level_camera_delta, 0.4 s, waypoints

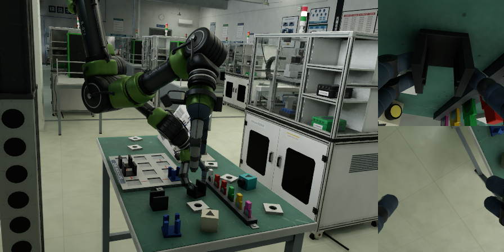R 31 227 653, 0 100 0, 9 0 100, 90, tips 0 -54 146, 12 53 147, -12 53 147. L 62 495 1096, 26 92 -31, 77 0 63, 47, tips 0 33 145, 12 -32 146, -12 -32 147. Base. Camera 530, 2 24 97, 100 -7 0

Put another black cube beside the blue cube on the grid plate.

R500500500500500500501t500500500i500500500m500500500 L482442530499507500485t500487498i500511498m500511498 B500500500
